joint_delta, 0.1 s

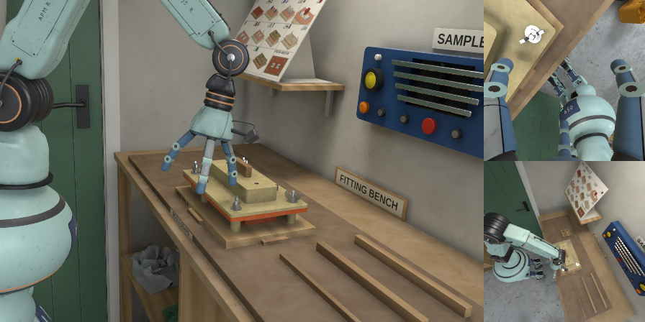R joints 27 15 115 -5 55 146, 312 -196 153, -24 -3 -97, -95 -18 24, 142, tips 0 -87 144, 71 41 147, -71 41 147. Torso joints 291. Base. Camera -25 -1071 475, 43 86 -29, 90 -43 6

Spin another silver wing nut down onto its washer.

R461475521500470374500t500505502i500500500m501499500 B500500500
